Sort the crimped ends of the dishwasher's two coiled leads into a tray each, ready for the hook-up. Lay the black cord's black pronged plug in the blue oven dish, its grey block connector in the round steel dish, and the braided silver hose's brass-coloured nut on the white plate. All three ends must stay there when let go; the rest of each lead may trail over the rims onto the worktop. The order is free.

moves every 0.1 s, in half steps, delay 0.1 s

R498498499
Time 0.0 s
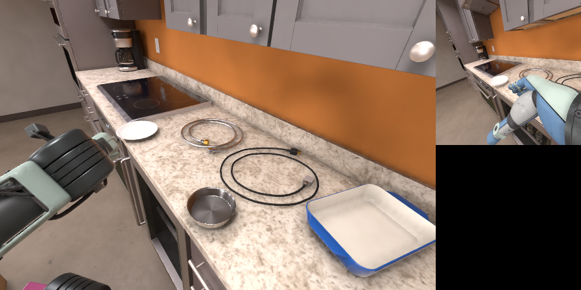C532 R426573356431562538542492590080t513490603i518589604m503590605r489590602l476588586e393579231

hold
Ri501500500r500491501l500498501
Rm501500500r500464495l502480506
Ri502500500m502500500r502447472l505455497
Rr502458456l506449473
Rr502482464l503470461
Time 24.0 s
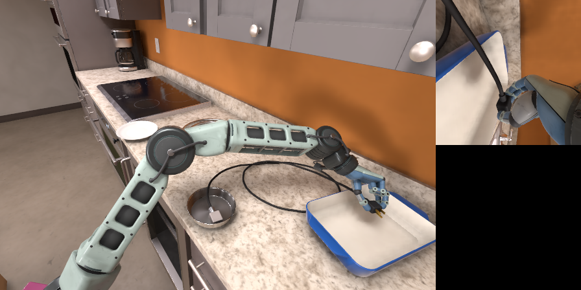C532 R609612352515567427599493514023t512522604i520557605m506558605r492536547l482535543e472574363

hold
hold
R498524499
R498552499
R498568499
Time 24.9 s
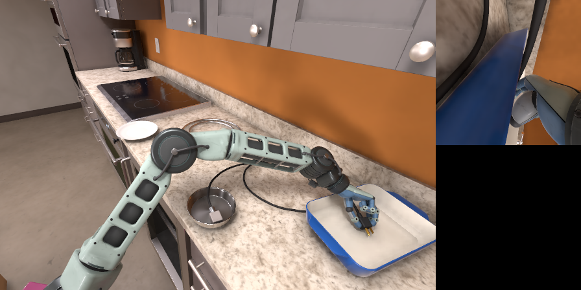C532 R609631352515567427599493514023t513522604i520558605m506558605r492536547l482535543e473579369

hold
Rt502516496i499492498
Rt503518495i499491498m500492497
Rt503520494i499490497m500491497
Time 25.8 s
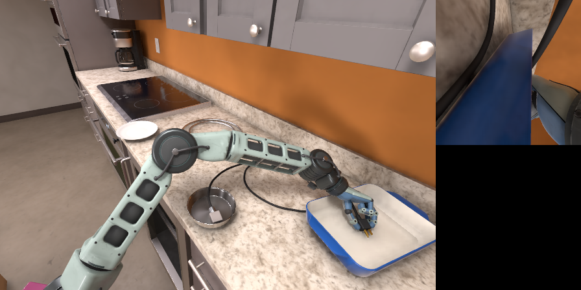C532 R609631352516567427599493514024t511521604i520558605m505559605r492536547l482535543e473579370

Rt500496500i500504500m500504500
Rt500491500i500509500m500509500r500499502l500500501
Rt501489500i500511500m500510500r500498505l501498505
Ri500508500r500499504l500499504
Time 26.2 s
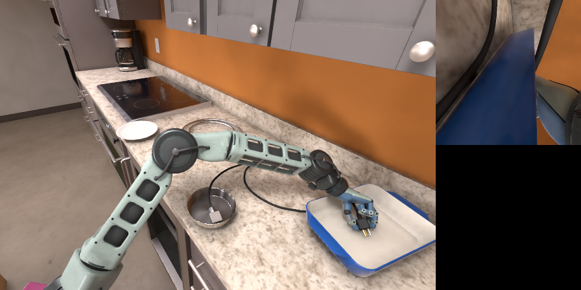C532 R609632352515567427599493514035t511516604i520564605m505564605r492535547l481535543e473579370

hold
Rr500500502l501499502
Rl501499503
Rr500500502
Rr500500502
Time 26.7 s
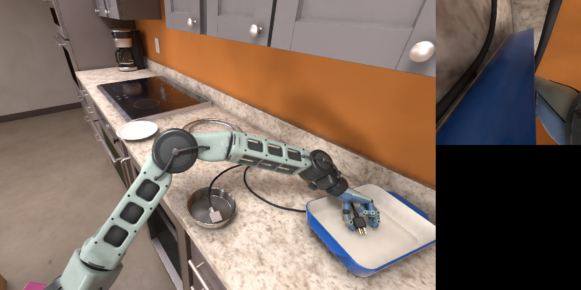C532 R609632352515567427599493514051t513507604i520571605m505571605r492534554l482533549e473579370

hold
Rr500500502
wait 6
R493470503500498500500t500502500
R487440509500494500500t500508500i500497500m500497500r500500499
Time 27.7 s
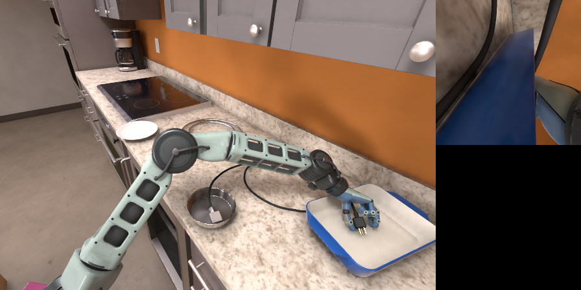C532 R609632352515567427599493514051t513507604i520571605m505571605r492534555l482533550e473579370

R476418516501490498500t500502500r500499500
R467412526501488498500t500507500i500496500m500496500
R452416538500486500500t500498500i500499500m500499500
R437434550500484500500
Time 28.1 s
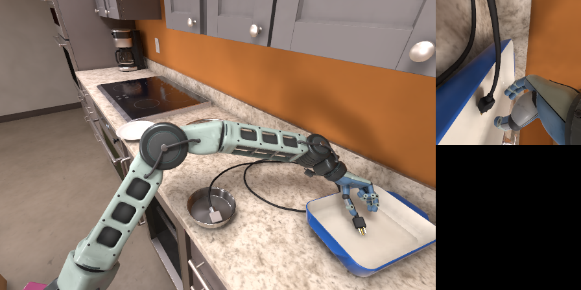C532 R603614358522567429597492522042t513513604i520568605m505568605r492533555l482533550e463569364

R425460562502482501500m500501500r500501500
R420480566502484501500
R418492569501484498500
R418496569501484498500
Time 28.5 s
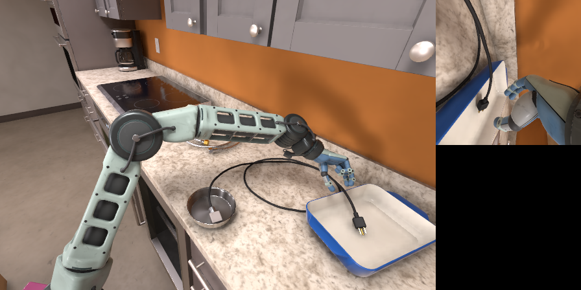C532 R590607370529567432594493533045t513510604i520568605m505568605r492534555l482533550e452563362

R417496568500486500500
R417496568502486501500
R417498571502484501500
R418496569502484501500
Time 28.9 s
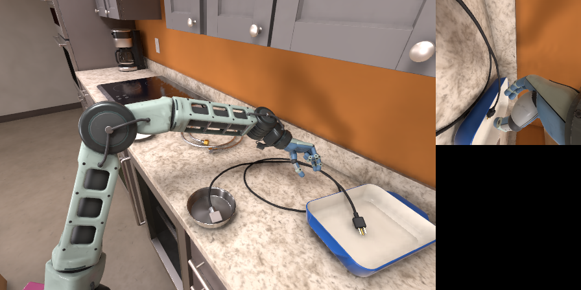C532 R572607386537568437589492544045t513510604i520568605m505569605r492534555l482533550e438557360

R419496567500486500500
R418498569501486498500
R419498567503484499500
R419496567502484501500
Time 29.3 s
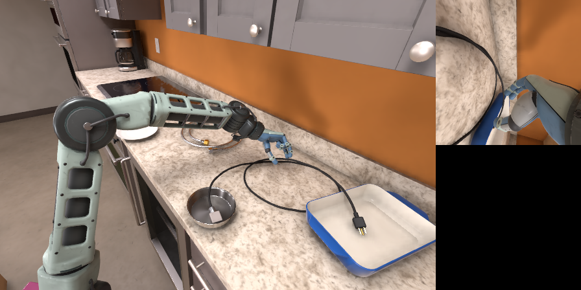C532 R553607405546568443583491556045t513510604i520568605m505569605r492534555l482533550e425553356

R419496567500486500500
R418498569502486501500
R418498569502484501500
R419496567500484500500
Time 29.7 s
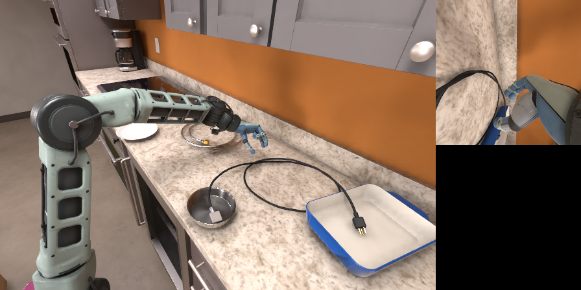C532 R538607419551568448577491564045t513510604i520568605m505569605r492534555l482533550e420552355

R419496567500484500500
R419496567502484501500
R418498569502486501500
R420498570502486501500
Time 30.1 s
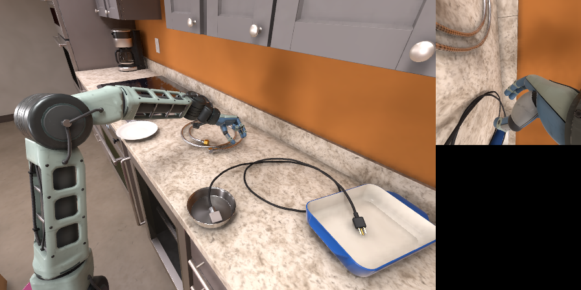C532 R520607435557569455568491573045t513510604i520568605m505569605r492534555l482533550e415552354

R421498568500484500500
R419496567501484498500
R419498567503484499500
R419502567502484501500
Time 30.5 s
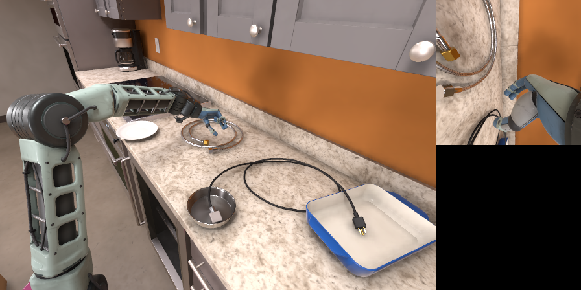C532 R501607453563569464558490581045t513510604i520568605m505569605r492534555l482533550e409553357

R423514565502484501500
R428528561500484500500
R440542550500486500500
R456552536502490501500
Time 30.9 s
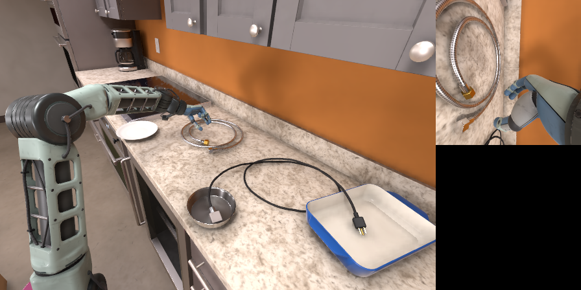C532 R485612468566569471548490587045t513510604i520568605m505569605r492534555l482533550e405556363

R474548522502492501500
R485536509
R494514501500498500500
R498504499
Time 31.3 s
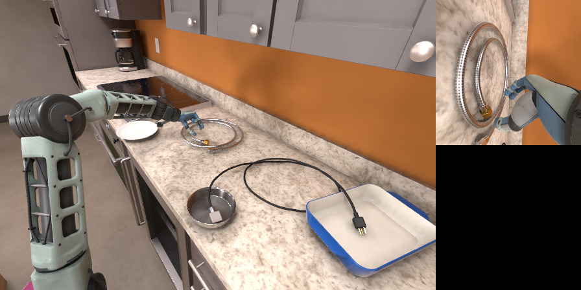C532 R480621473567569475544490589045t513510604i520568605m505569605r492534555l482533550e403558366

hold
hold
R498496499
hold
R505508496502496501500t500506500i500495500m500495500
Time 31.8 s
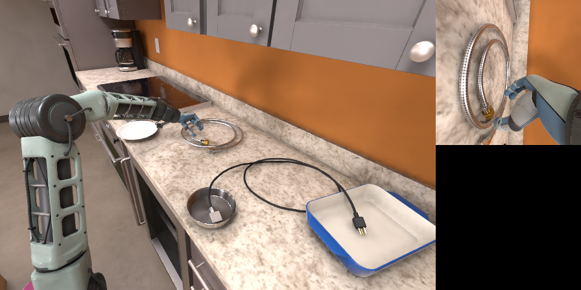C532 R480622473567570475544490589045t513510604i520568605m505569605r492534555l482533550e403558366

R517526492502490501500
R522538488501490498500i500495500m500495500
R521542490501492498500t500501500i500499500m500499500
R516538494500494500500t500506499i500497499m500497499r500500499
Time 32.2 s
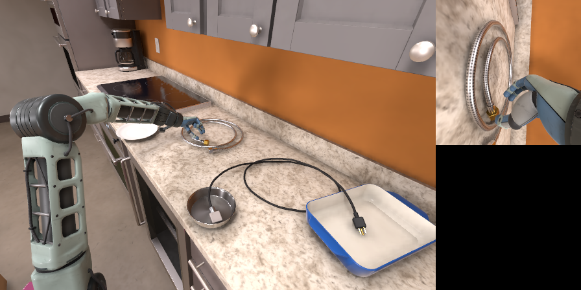C532 R483627471569570479539489591035t513515604i520563605m505564605r492534555l482533550e403558366

R513526494t500502500i500498500m500498500r499500500
R506514494t500505500i500497500m500497500
R501504498t500499501i500500501m500500501
hold
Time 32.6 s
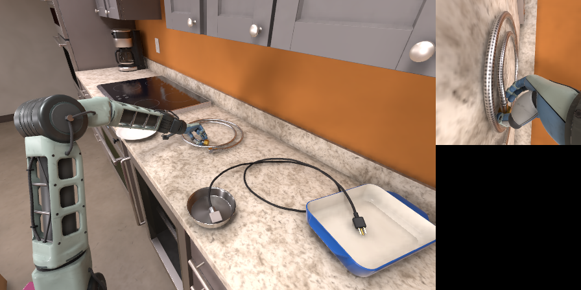C532 R486634471569570481537489592028t513519604i520560605m505561605r491534555l482533550e402559369

Rt500498500i500501500
hold
Rt500505500i500494500m500494500
Ri500495500
Rt500505500i500494500m500494500
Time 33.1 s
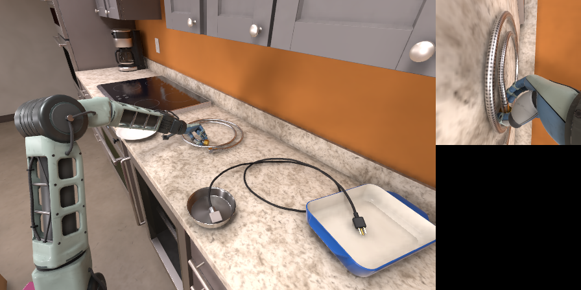C532 R486634471569570481537489592023t513521605i520557606m505557606r491534555l482533550e402559369

Rt500505500i500494500m500494500
R499498497t500504500i500494500m500494500
Rt500504500i500494500m500494500
Rt500501500i500497500m500498499
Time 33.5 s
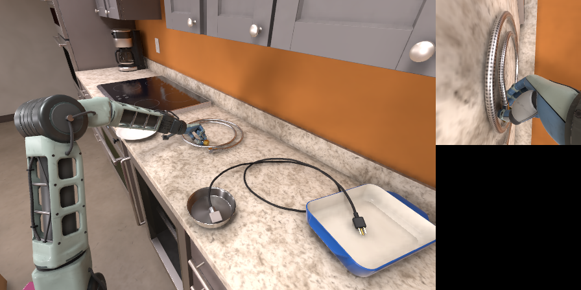C532 R486634471569570481536489592013t513525605i520551606m505552606r491534555l482533550e402559369

Rt500508497i500496498m500495497r500500499
Rt501516495i499493497m500492496r500500497l500500498
Rt502518493i499492496l501500498
Ri498491497m499491496l501500498
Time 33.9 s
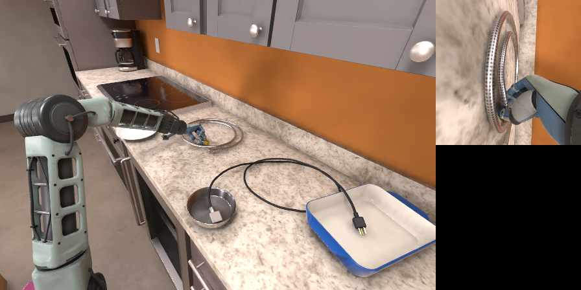C532 R486634471569570481536489592011t513527604i520550605m506551605r491534553l482533548e402559369

Rt501515495i498492497m499491496r500500498l501500498
Rt501516495i498491497m499490496r500500498
Rt501513496i499492497m500492496r500500498l500500498
Rr500500498l500500498
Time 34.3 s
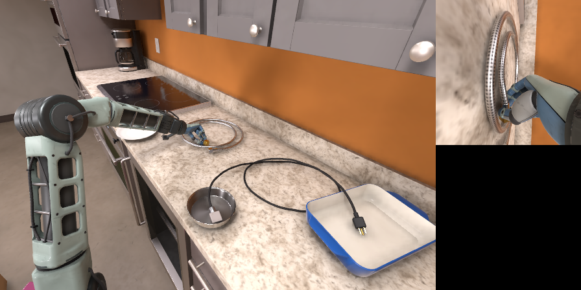C532 R486634471569570481536489593010t513527604i520550605m505551605r491534551l483533546e402559369

R494484498r500500498
R485460502500502500500t501515495m499491497r500501498l500501498
R468442506500506500500t501513496m499494498r500501498
R448436512500508500500
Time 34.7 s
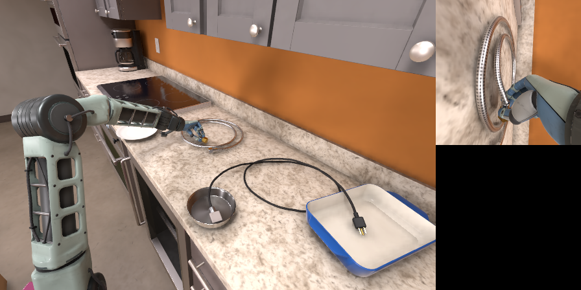C532 R482627472569570479538489592009t513527604i520549605m505549605r492534548l482534544e403558366

R426444519500508500500r500501499l500501499
R412460523500510500500
R404478524500512500500
R402490523500512500500
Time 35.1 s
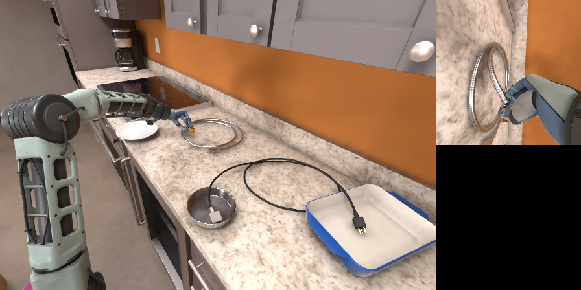C532 R467619476567570475544489589009t513527604i520549605m505549605r492535548l482535543e400558365

R398496526500512500500
R400496527500512500500
R401498525500512500500
R401496525500510500500t501515495m500493497r500501499
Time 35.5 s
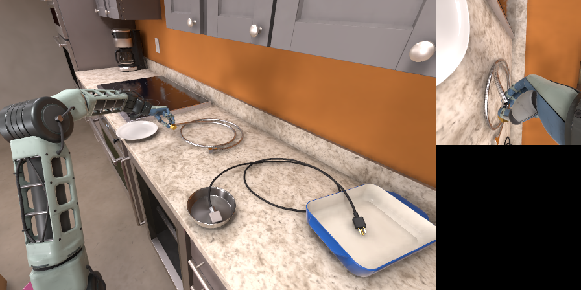C532 R445618482565570469552489585009t513527604i520549605m505549605r492535548l482535543e391562371

R401496525500510500500t501514495m500494497
R401498525500512500500
R401500525500512500500
R404500524500510500500t501515495m500493497
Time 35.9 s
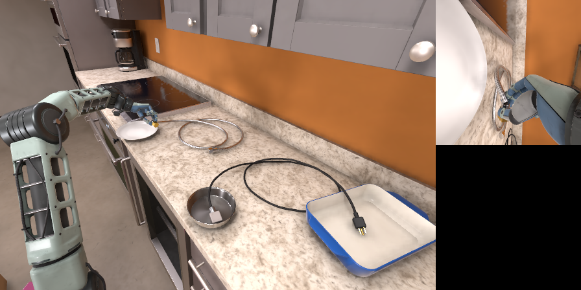C532 R423618488562570464559489580009t514527604i520549605m505549604r492536547l482535543e382569378

R408504525500510500500t501517494i498492497m500492497
R422508519498510499500t501519493i498491497
R438512515t501520493i498490497m499491496
R458512511500504500500
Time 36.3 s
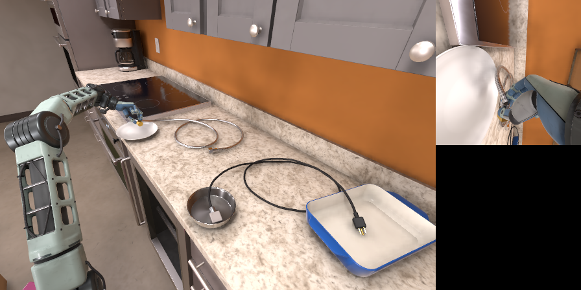C532 R403620494559569459565489575009t514527604i519549605m506549605r492536547l482535543e373581388

R476508504t501520492
hold
hold
Rt501518494
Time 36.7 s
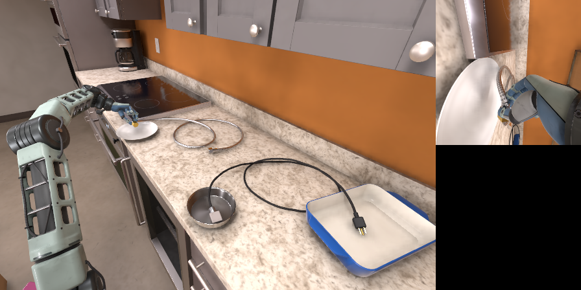C532 R400622495558570458566489574009t514527604i519549605m505549605r492536547l482535543e371584389

R501498498t500515495i499492497m500493497
hold
hold
R503498499
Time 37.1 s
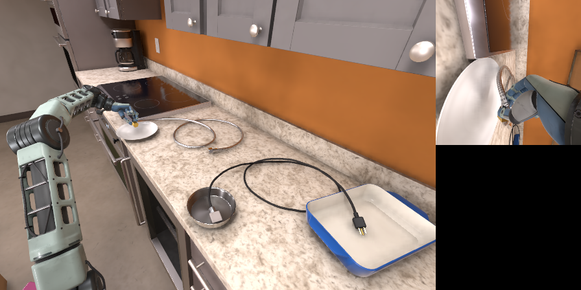C532 R400622495558570458566489574009t514527604i519549605m505549605r492536547l482535543e371584389

hold
hold
hold
R501522498
R501546498
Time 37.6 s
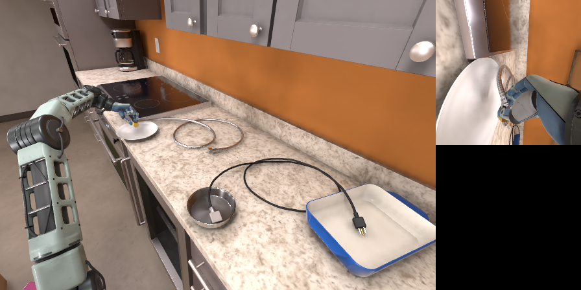C532 R400623495558570458566489574009t514527604i519549605m505549605r492536547l482535543e371584390

R499546497
R499534497t501518494i499491497m499492497
R501518498t501520493i499490497
Rt501522492i499489496m499491496
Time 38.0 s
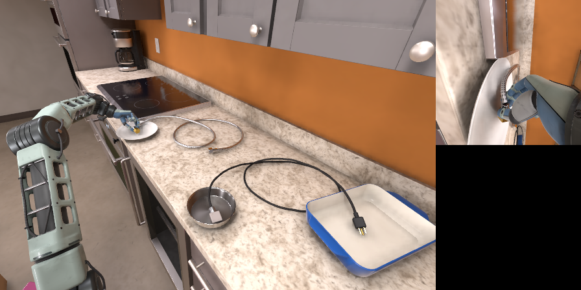C532 R400632495559570458566489574009t514526605i519549605m505548605r492536547l482535543e370585390

Ri498489496
Rm500491496
hold
Rt501515495i499495498m500497498r500499501l500500501
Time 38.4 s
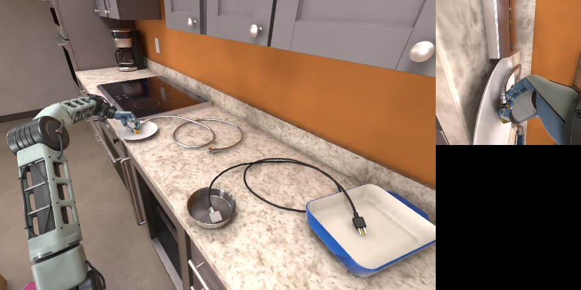C532 R400632495558570458566489574009t513526605i520548605m505547604r492536547l482535543e370585390

Rt500501498i500506499m500507500r500498505l500499503
Rt500492500i501513500m500514501l501498506
Rt500489500i500514500m500515501l501499504
Ri500511500m500511501r500500502
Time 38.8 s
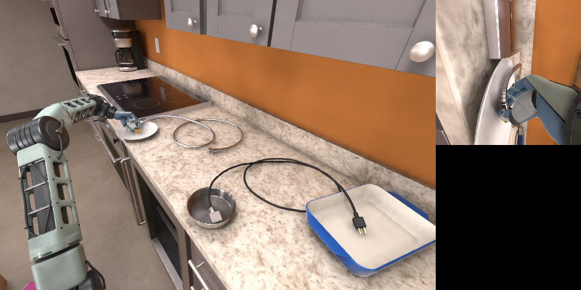C532 R400632495558570458566489574017t513525604i520554605m505554604r492534551l482533546e370585390

Rt500496500i500508500m500503500r500500502l500500502
hold
Rr500500502
Ri501501500r500500502l500500501
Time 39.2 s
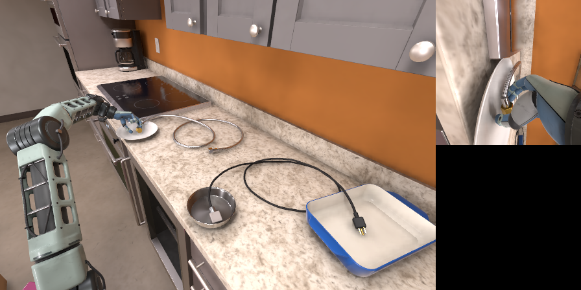C532 R400632495558570458566489574036t513516604i519566605m505563605r492534553l482533549e370585390

Ri501500500
Ri501499500
Ri500498500
Ri500498500
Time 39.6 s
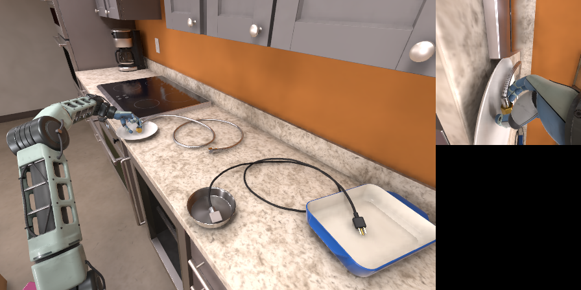C532 R400632495558570458566489574036t513516604i520566605m505563605r492534555l482533550e370585390

Ri500498500
Ri500498500
R500484496t500492500i500507500m500508500
R502458494t500483500i501518500m500517500
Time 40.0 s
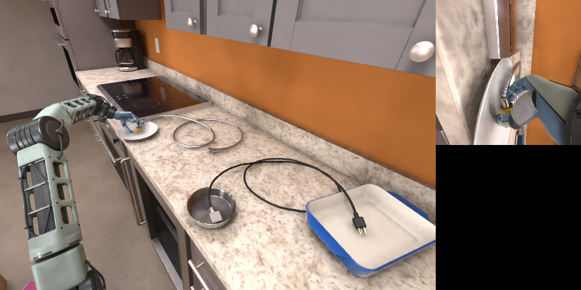C532 R400632495558570458566489574035t513516604i520564605m505563605r492534555l482533550e370585390

R502432482t500481500i500520500m500518500
R504418460i500511500m500512500
R505416439
R506424428
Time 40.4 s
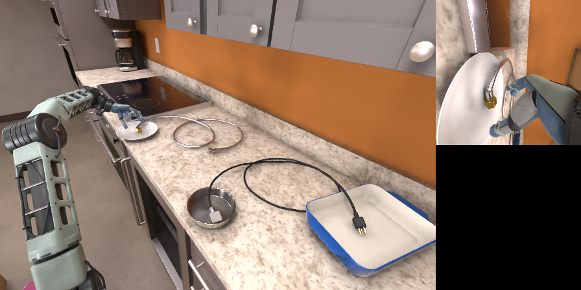C532 R401617489558570459566489574074t513496605i520584605m505582605r492534555l482533550e372576382

R506438431
R505454444
R505470463
R502486482
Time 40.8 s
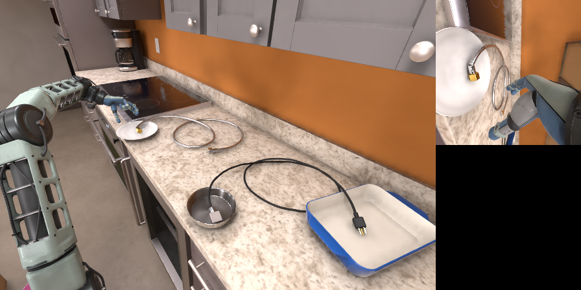C532 R401606476558570459566489575075t513495604i520584606m505583605r492534555l482533550e375567370

hold
hold
hold
hold
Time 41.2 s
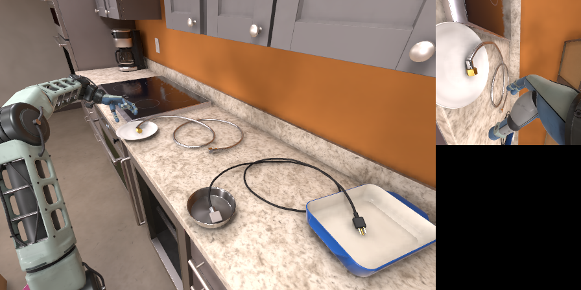C532 R401605475558570458566489574075t513495604i520584606m505583605r492534555l482533550e375566370

hold
R499496497
hold
hold
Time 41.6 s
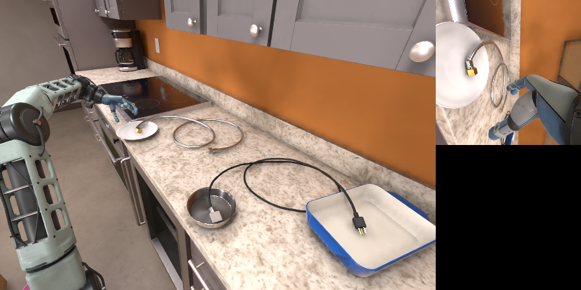C532 R401605475558570458566489574075t513495604i520584606m505583605r492534555l482533550e375566370

hold
hold
hold
hold
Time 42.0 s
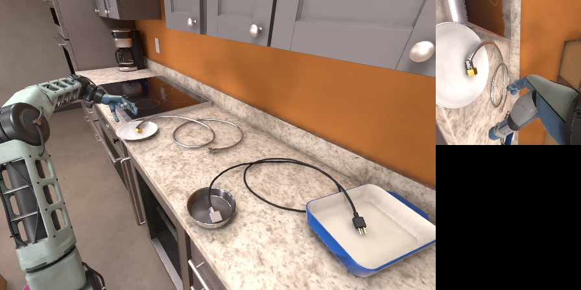C532 R401605475558570458566489574075t513495604i520584606m505583605r492534555l482533550e375566370

done
